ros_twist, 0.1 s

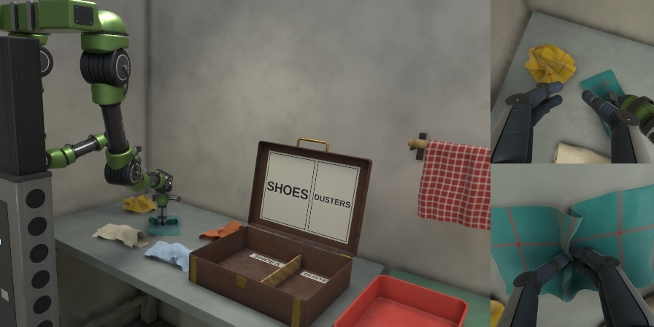R 525 -17 798, 0 0 -100, -74 -68 0, 0, tips 0 -14 146, 12 3 147, -12 4 147. L 523 139 982, 47 10 -88, 20 -98 0, 28, tips 0 23 146, 12 -22 146, -12 -22 146. Base. Camera -783 -1378 1532, 80 56 -23, 58 -81 5

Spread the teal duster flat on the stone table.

right_twist: {linear: {x: -0.001, y: -0.004, z: 0.040}, angular: {x: 0.00, y: 0.00, z: 0.00}}
right_gripper: {position: 0.000}
right_thumb: {thumb_x: 0.000, thumb_y: 0.000, thumb_z: 0.000}
right_index: {index_x: 0.000, index_y: 0.000, index_z: 0.000}
right_middle: {middle_x: 0.000, middle_y: 0.000, middle_z: 0.000}
left_twist: {linear: {x: 0.000, y: 0.000, z: 0.000}, angular: {x: 0.00, y: 0.00, z: 0.00}}
left_gripper: {position: 0.028}
left_thumb: {thumb_x: 0.000, thumb_y: 0.000, thumb_z: 0.000}
left_index: {index_x: 0.000, index_y: 0.000, index_z: 0.000}
left_middle: {middle_x: 0.000, middle_y: 0.000, middle_z: 0.000}
cmd_vel: {linear: {x: 0.000, y: 0.000}, angular: {z: 0.00}}
